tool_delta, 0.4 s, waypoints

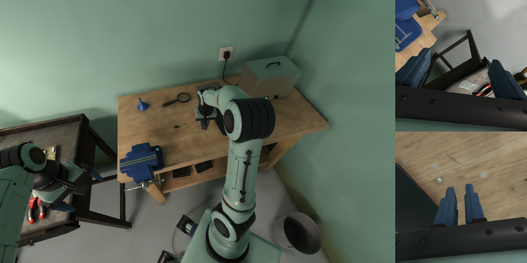R 36 644 503, -1 99 17, -100 1 -9, 17. L -354 512 128, 0 100 0, -49 0 -87, 94. Camera 704, 0 82 57, 100 0 0

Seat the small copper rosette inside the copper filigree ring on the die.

R454585512498499491500 L500500500
